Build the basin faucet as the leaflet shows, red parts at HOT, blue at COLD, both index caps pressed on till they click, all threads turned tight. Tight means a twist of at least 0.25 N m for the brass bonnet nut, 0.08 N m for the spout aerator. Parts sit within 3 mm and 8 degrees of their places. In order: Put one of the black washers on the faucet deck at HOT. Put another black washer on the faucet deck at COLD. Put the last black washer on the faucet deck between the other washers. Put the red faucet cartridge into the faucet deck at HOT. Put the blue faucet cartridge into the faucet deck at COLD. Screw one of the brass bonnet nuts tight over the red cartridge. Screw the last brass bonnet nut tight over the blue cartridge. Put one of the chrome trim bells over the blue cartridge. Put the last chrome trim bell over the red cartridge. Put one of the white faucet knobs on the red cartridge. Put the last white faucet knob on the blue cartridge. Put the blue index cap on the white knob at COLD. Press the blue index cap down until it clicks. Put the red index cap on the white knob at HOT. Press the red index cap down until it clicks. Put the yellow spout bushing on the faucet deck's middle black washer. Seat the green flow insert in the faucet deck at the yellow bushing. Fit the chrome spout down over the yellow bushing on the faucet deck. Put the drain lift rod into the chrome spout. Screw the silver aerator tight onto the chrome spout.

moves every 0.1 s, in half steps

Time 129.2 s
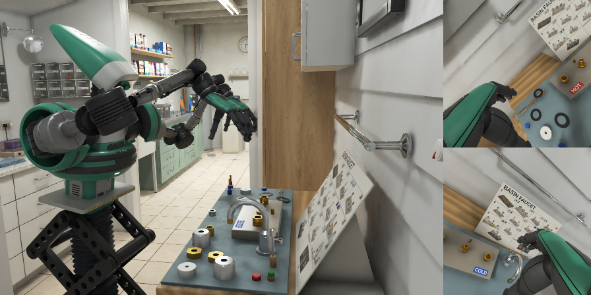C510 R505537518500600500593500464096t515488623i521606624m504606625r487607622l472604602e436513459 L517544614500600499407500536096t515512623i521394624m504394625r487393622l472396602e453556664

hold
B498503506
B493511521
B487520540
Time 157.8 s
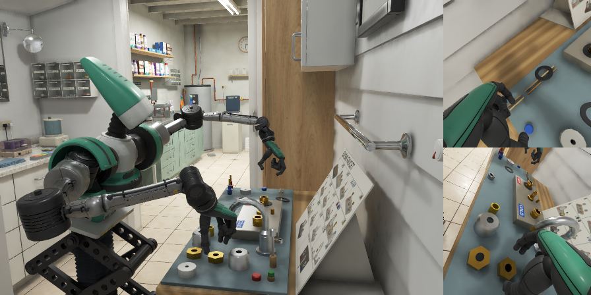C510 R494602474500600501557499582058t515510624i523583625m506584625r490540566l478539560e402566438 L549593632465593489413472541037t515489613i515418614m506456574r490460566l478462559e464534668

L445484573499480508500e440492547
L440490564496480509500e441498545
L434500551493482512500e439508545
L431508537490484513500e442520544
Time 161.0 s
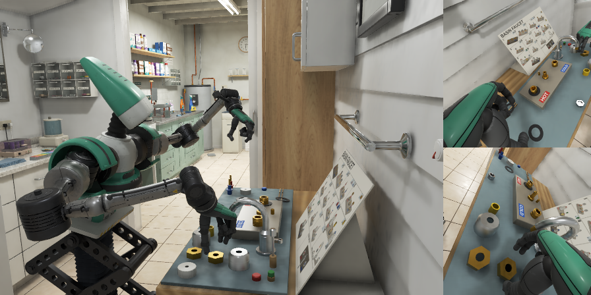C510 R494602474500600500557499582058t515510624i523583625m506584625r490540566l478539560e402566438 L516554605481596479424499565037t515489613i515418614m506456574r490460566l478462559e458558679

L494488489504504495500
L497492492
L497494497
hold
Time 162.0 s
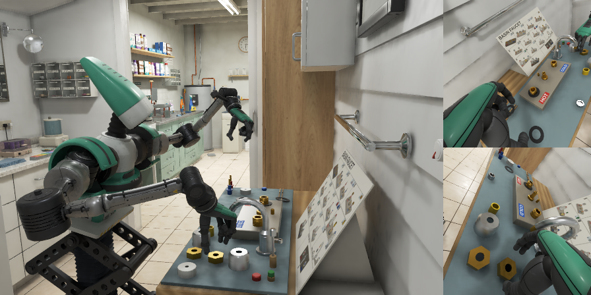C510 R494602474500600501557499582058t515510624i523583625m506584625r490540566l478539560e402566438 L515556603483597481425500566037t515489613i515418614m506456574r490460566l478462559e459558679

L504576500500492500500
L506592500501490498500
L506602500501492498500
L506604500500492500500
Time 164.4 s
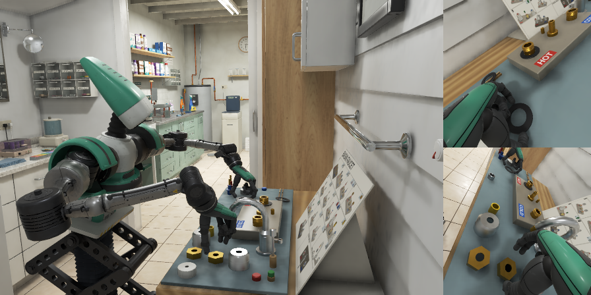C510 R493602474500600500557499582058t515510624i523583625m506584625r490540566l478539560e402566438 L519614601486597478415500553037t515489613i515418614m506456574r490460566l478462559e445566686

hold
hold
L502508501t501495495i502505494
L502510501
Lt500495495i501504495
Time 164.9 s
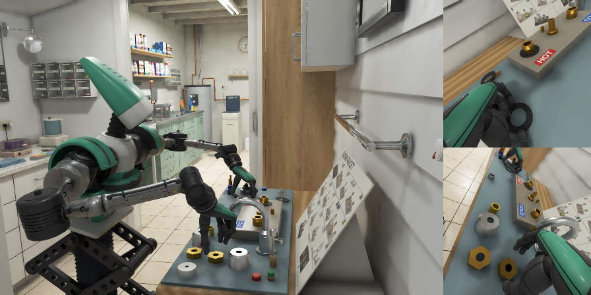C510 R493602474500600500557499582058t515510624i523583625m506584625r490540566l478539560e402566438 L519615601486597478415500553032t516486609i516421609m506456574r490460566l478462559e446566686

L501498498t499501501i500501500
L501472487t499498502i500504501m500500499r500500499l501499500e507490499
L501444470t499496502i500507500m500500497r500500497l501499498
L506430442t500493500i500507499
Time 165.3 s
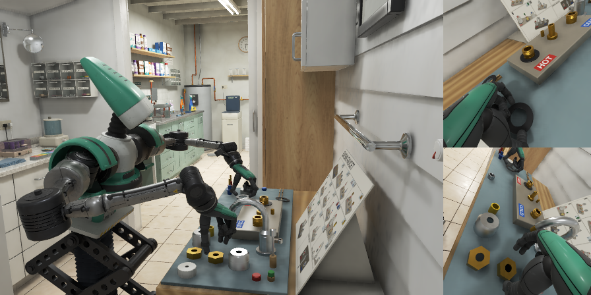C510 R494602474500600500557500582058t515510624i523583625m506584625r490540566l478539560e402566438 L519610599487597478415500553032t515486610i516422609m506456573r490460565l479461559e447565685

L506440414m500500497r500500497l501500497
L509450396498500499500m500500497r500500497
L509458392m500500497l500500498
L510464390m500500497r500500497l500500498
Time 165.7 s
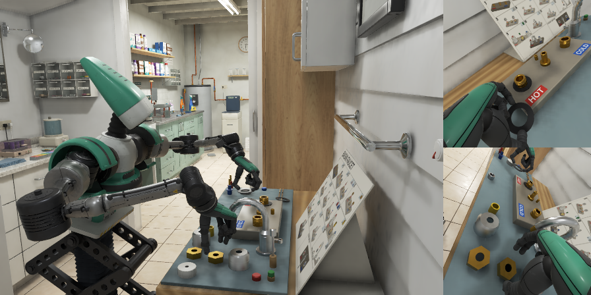C510 R494602474500600500557500582058t515510624i523583625m506584625r490540566l478539560e402566438 L520599580487597478415500553032t515486611i516422609m506456569r490460561l479461555e462569675

L510470388m500500497l500500498e579508420
L509474385e573500413
L508478387500498500500m500500497r500499498l500499498e567498408
L508480387e557498404
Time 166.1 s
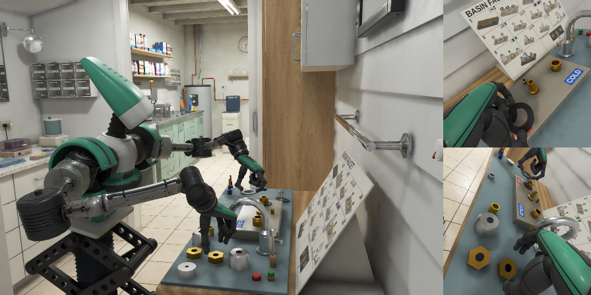C510 R494602474500600500557500582058t515510624i523583625m506584625r490540566l478539560e402566438 L522593557487597478415500553032t515486611i516422609m506456566r490460559l479460553e477570658

L508486387e550496402
L509488385498500499500m500499498r500499498l500499499e543492399
L509496385e534494397
L511504386e526494396
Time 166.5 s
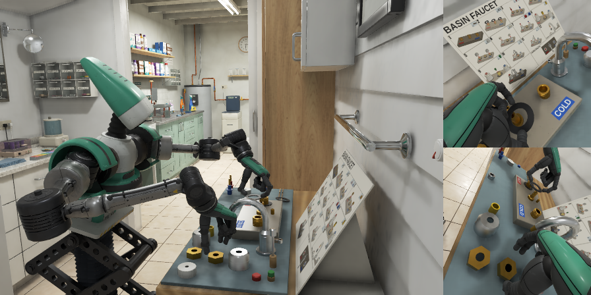C510 R494602474500600500557500582058t515510624i523583625m506584625r490540566l478539560e402567438 L524591534486597478415500553032t515486611i516422609m506455563r490459557l478459552e487569637

L511514392t501493498i501505499r499498499l500499499
L508528415
L504536446
L501526475
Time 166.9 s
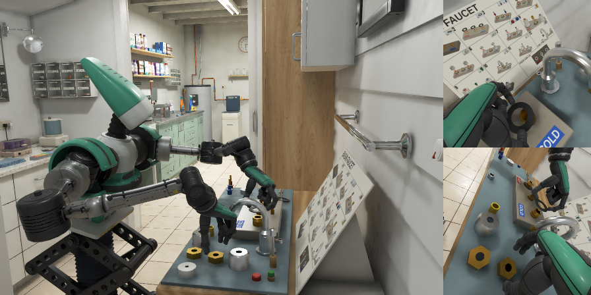C510 R494602474500600500557499582058t515510624i523583625m506584625r490540566l478539560e402567438 L526596516486597478415500553032t516485610i516421610m506455563r490457556l478458551e489569620

L500510494
hold
L501500503
hold
hold
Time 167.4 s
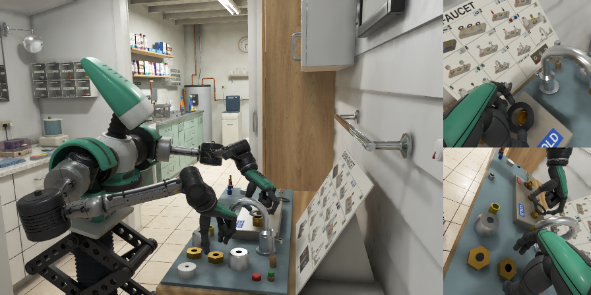C510 R494602474500600500557499582058t515510624i523583625m506584625r490540566l478539560e402567438 L526597515487597478415500553032t516485610i516421610m506455563r489457556l478458551e489570620

L497500497502500501500
L493502491506500502500
L495504491
L497508497
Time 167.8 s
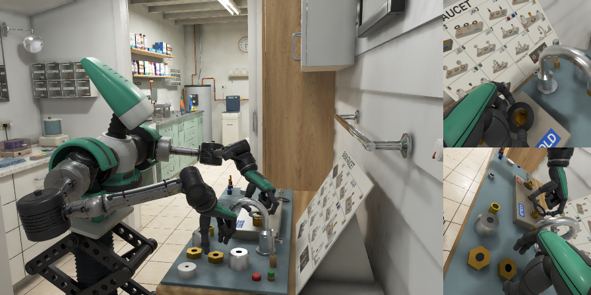C510 R494602474500600500557499582058t515510624i523583625m506584625r490540566l478539560e402567438 L525598514486597480415498552032t516485610i516421610m506455563r489457556l478458551e489570618

L500512500
L499516502
L500520500
L500524500
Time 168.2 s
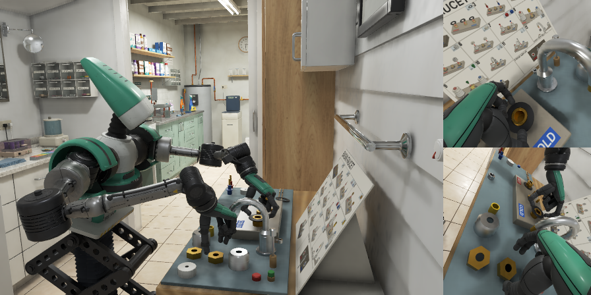C510 R494602474500600500557500582058t515510624i523583625m506584625r490540566l478539560e402567438 L525601514486597480415498552032t516485610i516421610m506455563r489457556l478458551e488571618

L498524499
L497518501
L500512500
L500506500
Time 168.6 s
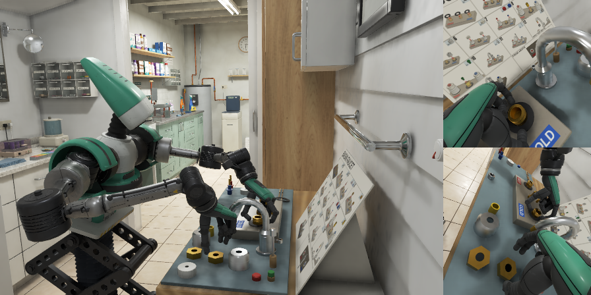C510 R494602474500600500557499582058t515510624i523583625m506584625r490540566l478539560e402567438 L525605514486597480415498552032t516485610i516421610m506455563r489457556l478458551e488573618

L500504500
hold
hold
hold
L500496500t500497499i500503499
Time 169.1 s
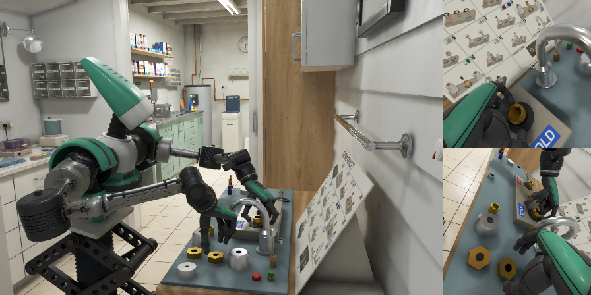C510 R494602474500600500557499582058t515510624i523583625m506584625r490540566l478539560e402567438 L525606514486597480415498552032t516485610i516421610m506455563r489457556l478458551e488574618

L499488502t500499500i500501500
L503464510499494502500t500501502i500499502e502478505
L509440525501486503500t500502503i500498503
L522436554502478505500i500497504m500500502r500501501l500501501
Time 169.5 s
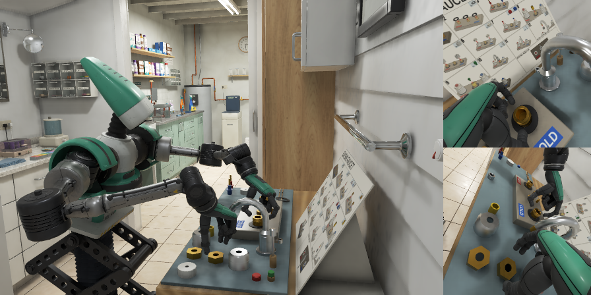C510 R494602474500600501557499582058t515510624i523583625m506584625r490540566l478539560e402566438 L526599516486597479413498549034t516486612i516420612m506455563r489457556l478458551e488570619

L533452584502472505500t500502502m500501506r500501502
L543470603501468507500i499498502m500502507r500502506l500501504
L545482608501470507500t499501500i499499500m500501507r500501504l501502506e495486567
L545494608503472508500m500500506r500501507
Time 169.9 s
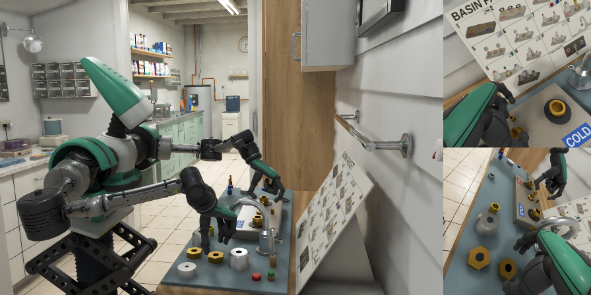C510 R494602474500600501557499582058t515510624i523583625m506584625r490540566l478539560e402566438 L534592534486596478405493530036t516488613i515418614m506457570r490459560l478460555e488567631

L545498608504472506500l501500503
L542504610504472506500r500501504l501500502
L544508610504472506500m500500501
L545514608502472505500l500500501
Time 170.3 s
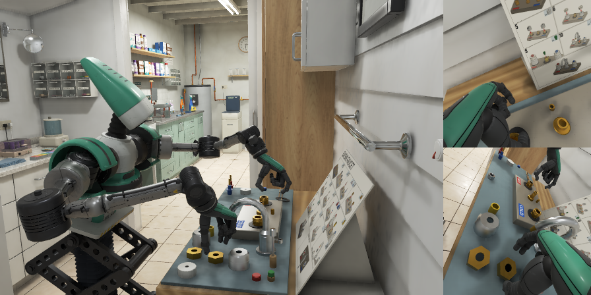C510 R494602474500600501557499582058t515510624i523583625m506584625r490540566l478539560e402567438 L543593556486596477401489510037t515489613i515418614m506456574r490460566l479461558e485567643

L543518608502472505500l500500501e480498550
L543522608504472506500
L543524608504472506500
L542532605504470506500
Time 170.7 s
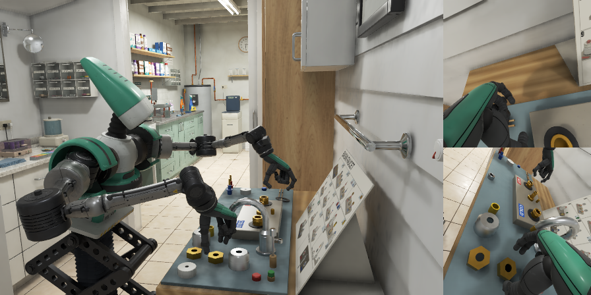C510 R494602474500600501557499582058t515510624i523583625m506584625r490540566l478539560e402566438 L552597578487596476402484490037t515489613i515418614m506457574r490460566l478461559e481567652

L541536598502470505500
L530540576502472505500
L520536551502476505500
L508524523
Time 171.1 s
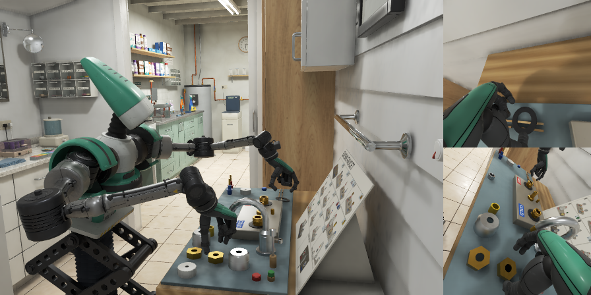C510 R494602474500600500557500582058t515510624i523583625m506584625r490540566l478539560e402566438 L559605594488596475406481471037t515489613i515418614m506457574r490460566l478461559e478570656

hold
L500500500
hold
hold
L497504490499498497500e499496502
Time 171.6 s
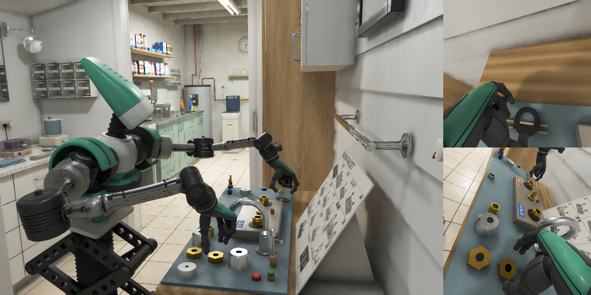C510 R494602474500600500557499582058t515510624i523583625m506584625r490540566l478539560e402566438 L560606595488596475407481470037t515489613i515418614m506457574r490460566l478461559e478570656

L494512483497498497500
L493518486
L493522495
L496524499
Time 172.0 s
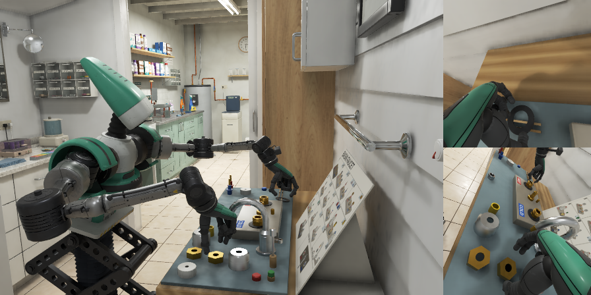C510 R494602474500600500557499582058t515510624i523583625m506584625r490540566l478539560e402566438 L559609592490596474407481469037t515489613i515418614m506457574r490460566l478461559e478571657

L496524500
L496516500
hold
L497506501500500500500
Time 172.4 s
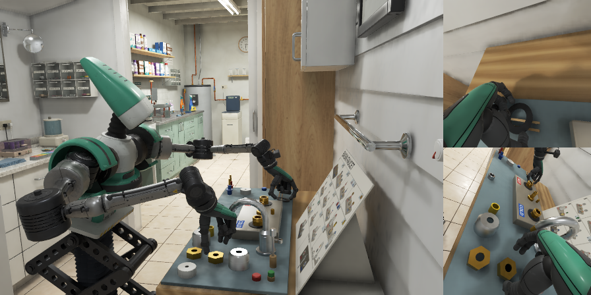C510 R493602474500600500557499582058t515510624i523583625m506584625r490540566l478539560e402566438 L558612592490596473407482469037t515489613i515417613m506457574r490460566l478461559e478572657

Li500500501
hold
L498506499t501495494i501505494
L498508499
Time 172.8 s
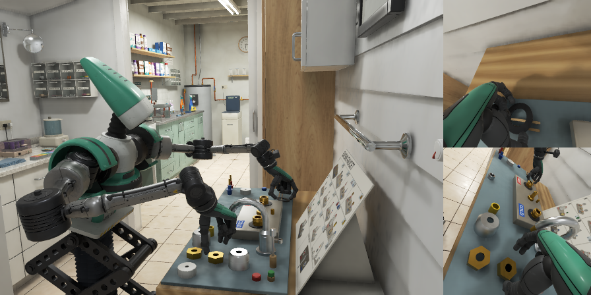C510 R493602474500600501557499582058t515510624i523583625m506584625r490540566l478539560e402566438 L558612592491596473407482469035t515487612i515419612m506457574r490460566l478461559e477572657

L498508499t501496495i501505495
Lt500500502i500501501
L498486495t499498503i500504502m500500498r500499499l501500499
L491460484501498498500t499495502i500506501m500500497r500500497l501500497
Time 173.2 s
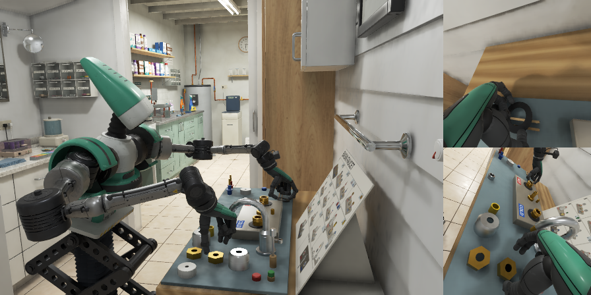C510 R493602474500600500557499582058t515510624i523583625m506584625r490540566l478539560e402566438 L558613592490596473407482469032t516485610i516421610m506457574r490460566l479461559e477572657

L481440460500494494500t500497500i500504500m500500497
L467436437501492492500t500495499i500505499m500500497r500500497
L456446416501492492500m500500497r500500497l500500498e522482466
L453454408503494493500t500494498i501506498m500500497l500500498e524482456
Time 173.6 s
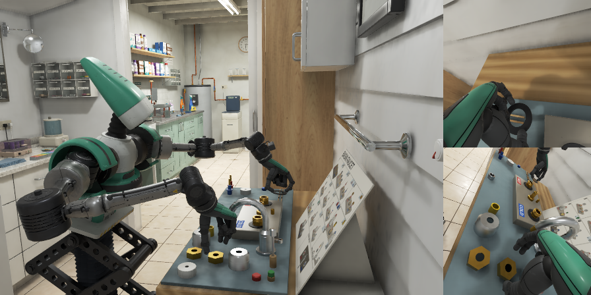C510 R493602474500600500557500582058t515510624i523583625m506584625r490540566l478539560e402567438 L552601581496596473407487464032t515485611i515421610m506456570r490460562l479460556e480569653

L452462405503494493500t500493498m500500497r500500497l500499498e525484448
L452466405502494494500m500500497r500499497l501499498e526488439
L450472405500492494500m500500497l501499498e527490433
L450476403500492494500e523490427
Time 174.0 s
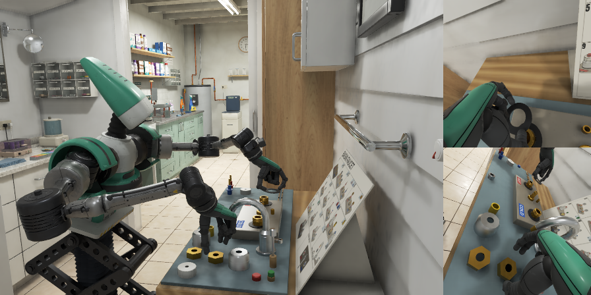C510 R493602474500600500557500582058t515510624i523583625m506584625r490540566l478539560e402567438 L542594562502597475409492460032t515485610i516421610m506456566r490460559l479459553e486566641

L451480401501492492500m500499498r500499498l500499498e519488419
L449486400503492493500e516490416
L455500413503494493500e511498423
L466514435501494492500m500499499r500499499l500500499e505504444
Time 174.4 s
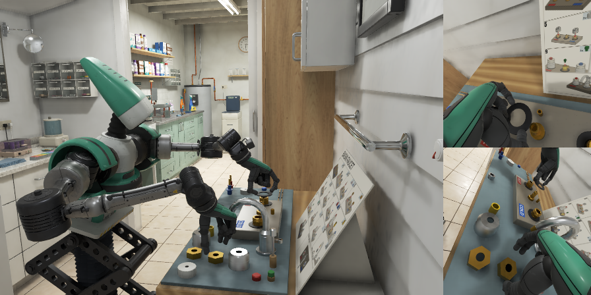C510 R493602474500600500557500582058t515510624i523583625m506584625r490540566l478539560e402567438 L533592543509597477411498455032t515485610i516421610m506455564r490459557l479458551e489564625

L481520462500496494500
L491512486
Lr499499499
hold
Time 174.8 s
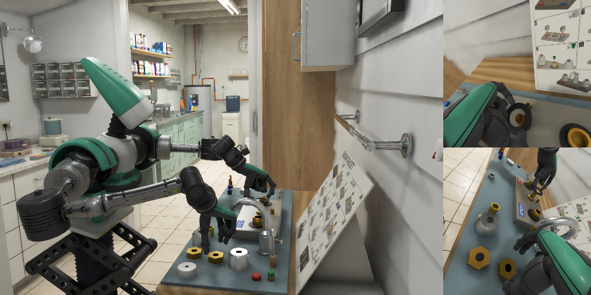C510 R494602474500600500557499582058t515510624i523583625m506584625r490540566l478539560e402566438 L530594538513597477412501453032t515485610i516421610m506455563r490458556l478458551e489565621

hold
L501508498499500504500
L501516498498498506500
L501530498
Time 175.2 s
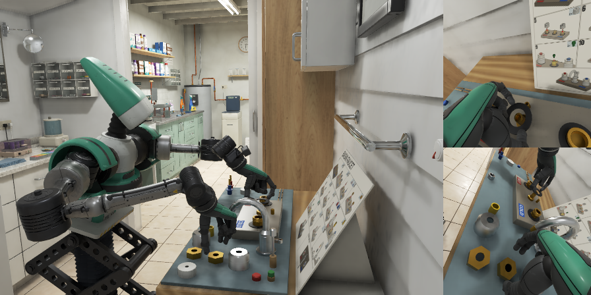C510 R494602474500600500557499582058t515510624i523583625m506584625r490540566l478539560e402566438 L530596538511597476412498453032t515485610i516421610m506455563r490457556l478458551e489566620

L500536500499500502500
L500534500
L500524500
L500518500
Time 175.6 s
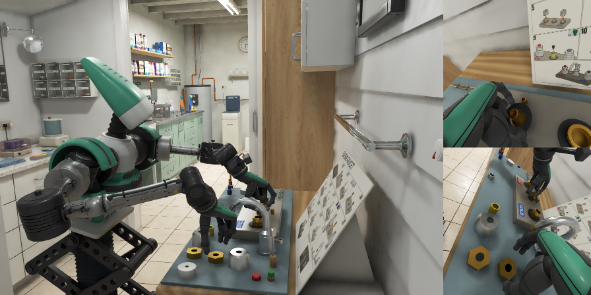C510 R494602474500600500557500582058t515510624i523583625m506584625r490540566l478539560e402566438 L530602537510597476412497453032t515485610i516421610m506455563r490457556l478458551e489569621

L499516502
L499514502
L500512500
hold
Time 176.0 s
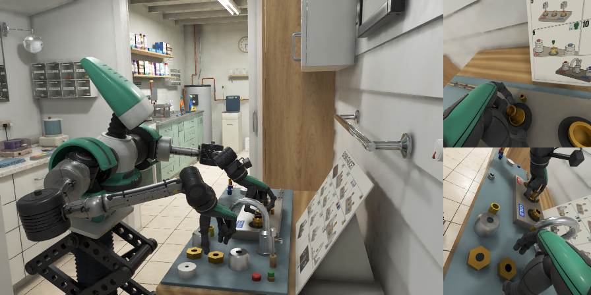C510 R494602474500600500557499582058t515510624i523583625m506584625r490540566l478539560e402566438 L530605538510597476412497453033t515485610i516421610m506455563r490457556l478458551e488571621

hold
hold
L500496500t500497499i500503499
L499488502t500499500i500501500
L496472509500506500500t500501502i500499502
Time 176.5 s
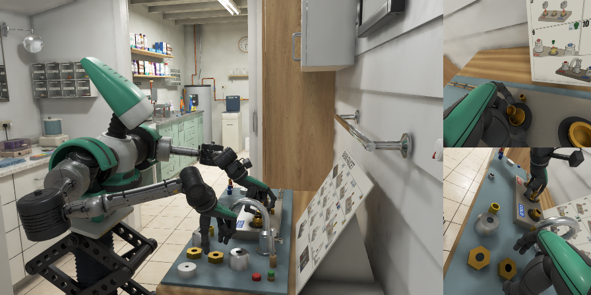C510 R494602474500600500557499582058t515510624i523583625m506584625r490540566l478539560e402566438 L530605538510597476412497453033t515485610i515421610m506455563r490457556l478458551e488571621

L493456523501512498500t500502503i500498503
L488452551503518497500t500502503i500497504r500500501e497476561
L482458577505524498500t500502502m500501505r500503503l500501501e490478589
L479468591507528499500m500500506r500502506l500502505e480484604
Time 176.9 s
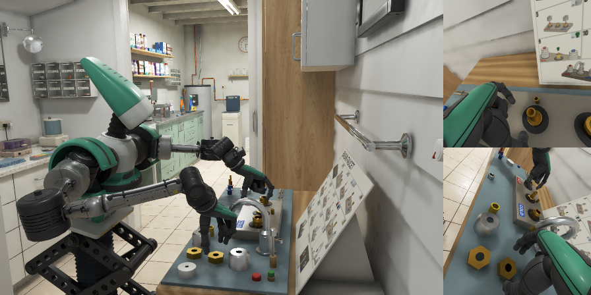C510 R494602474500600501557499582058t515510624i523583625m506584625r490540566l478539560e402566438 L528596547509597477407500463036t515488613i515418614m506455564r490458557l478459551e488567632

L477476590507528499500t500501500i500499500m500500506r500501504l500501504e473492601
L483482569505524498500m500500505r500500506l501501506e472494581
L488492547504518500500m500501505
L494494521503510499500t500501500m500501504r500500504l501501504
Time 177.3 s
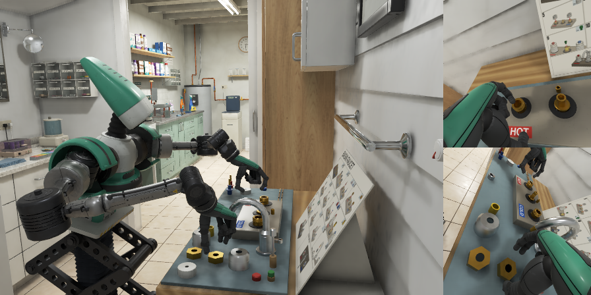C510 R493602474500600500557499582058t515510624i523583625m506584625r490540566l478539560e402566438 L525593561506598479402502480037t515488613i515417614m506456572r490460564l478461557e482566649

L497498507
hold
hold
hold
Lt500502503i500497504m500500505
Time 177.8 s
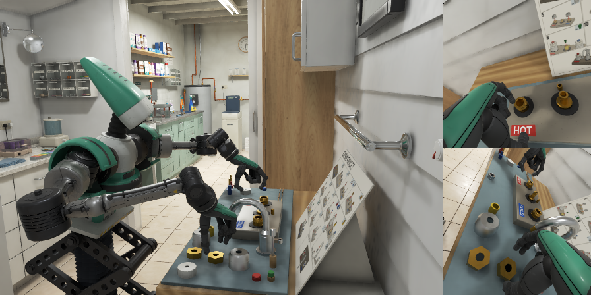C510 R494602474500600500557500582058t515510624i523583625m506584625r490540566l478539560e402566438 L524593562506598480402503481038t515489613i515417614m506456574r490460566l479461559e482566650

Lt502509508i502489509m499496523
Lt502516510i506482510m498477542
Lt498519506i505485506m500446543
Lt500513502i506490501m501444527
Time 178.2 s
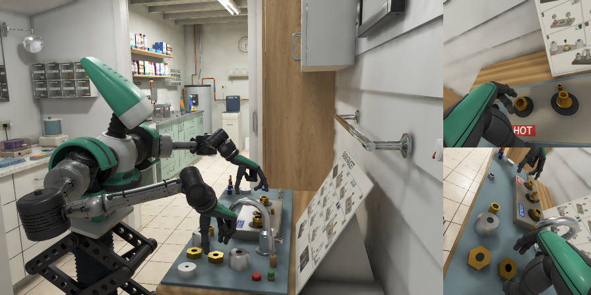C510 R494602474500600500557499582058t515510624i523583625m506584625r490540566l478539560e402566438 L524593562506598480402502481084t515508624i520397625m505421623r490460566l479461559e482566650

Lt499507500m502463508
Lm501483500
Li501499500
L499498502500502500500t500497501i501507501m500503500
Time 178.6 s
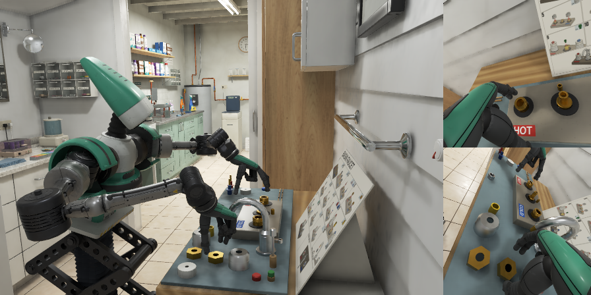C510 R494602474500600500557499582058t515510624i523583625m506584625r490540566l478539560e402566438 L524593562506598480402503481096t515512623i523394624m506394625r490460566l479461559e482566650

L496494516503510499500t500492501i500513501m500511500
L492488538505520498500t500486501i500514501m500512500
L483486569507530499500t500487500i500512500m500512500
L477484594508536497500t499489500i500512500m500512500
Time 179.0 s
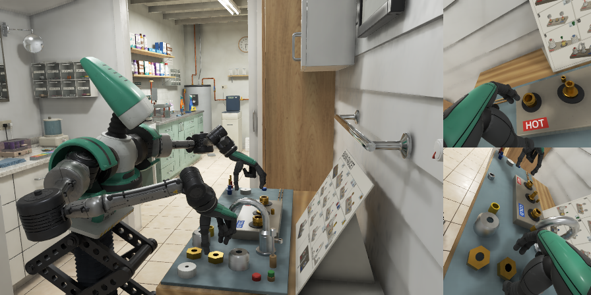C510 R494602474500600501557499582058t515510624i523583625m506584625r490540566l478539560e402566438 L522591572505598483400504497072t515497624i524412626m506409625r490460566l479461559e477565659

L474486608508536497500t499489500i500511500m500512500
L471488611508534497500t500486500i500511500m500512500
L471492611508534497500t500488500i500512500m500512500
L471494611508534497500t500490500i500505500m500511500
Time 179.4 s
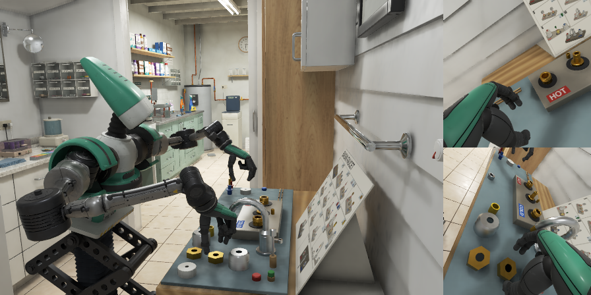C510 R494602474500600501557499582058t515510624i523583625m506584625r490540566l478539560e402566438 L517589594504599487403507522042t515483624i524427626m506424625r490460566l479461559e457562680

L473496612508534497500t500496500i500505500m500505500
L473498612507532499500t500497500m500503500
L473500612507532499500t501500500i500501500
L473504612508534497500t500496499i500503499m500504499e383480522
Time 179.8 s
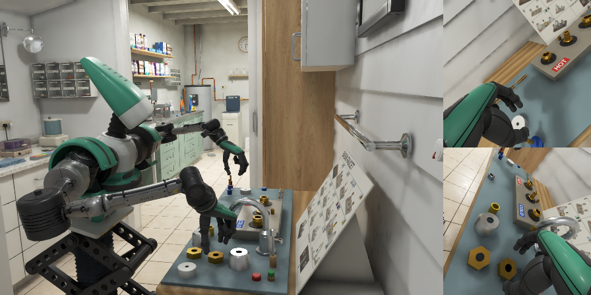C510 R494602474500600501557499582058t515510624i523583625m506584625r490540566l478539560e402566438 L511589617503600491410507543035t515479625i524429626m506429625r490460566l479461559e431556691

L473510610510536497500t500498500i500501500m500501500e399486511
L475516602510536497500t500497500i500502500m500501500e419494504
L480524576510532497500t500499500i500499500m500499500
L489524545505526498500i500499500
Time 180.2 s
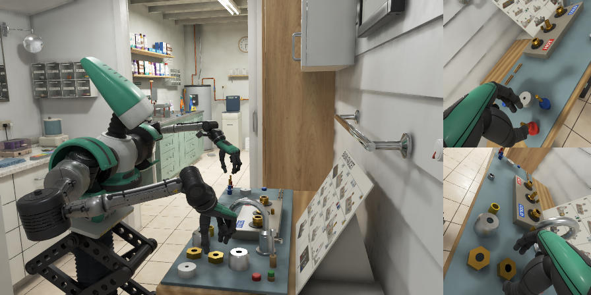C510 R494602474500600500557499582058t515510624i523583625m506584625r490540566l478539560e402566438 L507593635504600496423506563031t515476624i524431625m506430625r490460566l479461559e413554692

L494520519504516500500
hold
L500500500
hold
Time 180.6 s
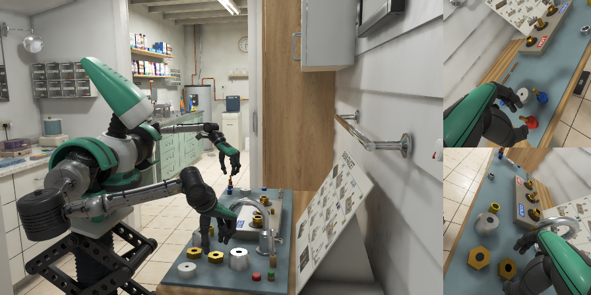C510 R494602474500600500557499582058t515510624i523583625m506584625r490540566l478539560e402566438 L507594636504600497426505567031t515476624i524430625m506430625r490460566l479461559e412554692

hold
L502518501t500496500i500505500m500504500
L502536501
L502544501t500496500i500505500m500504500
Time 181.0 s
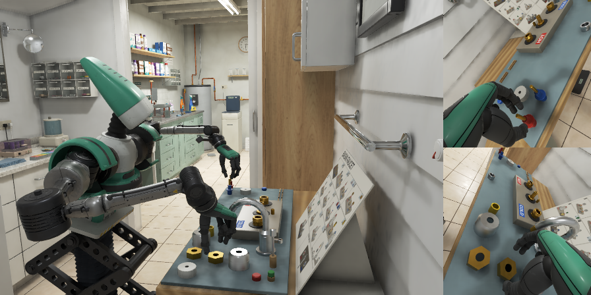C510 R494602474500600500557499582058t515510624i523583625m506584625r490540566l478539560e402566438 L507599637504600497426505567024t515473624i524434625m506433625r490460566l479461559e413554692

L502540501t500497500i500505500m500504500
L500530500t500497500i500505500m500504500
L500520500t500497500i500505500m500504500
Lt500497500i500505500m500504500
